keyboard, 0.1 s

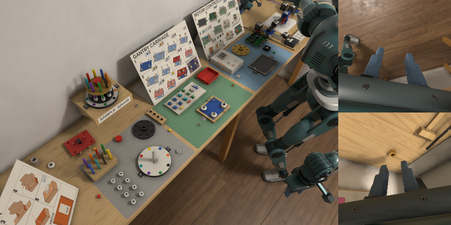R 489 1041 1734, -50 86 -7, 11 -1 -99, 25. L 451 934 369, 1 100 -1, -97 0 -26, 40. Base. Camera 1946, 0 78 62, 100 0 0

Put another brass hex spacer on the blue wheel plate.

R> a6 f12 s1 q1
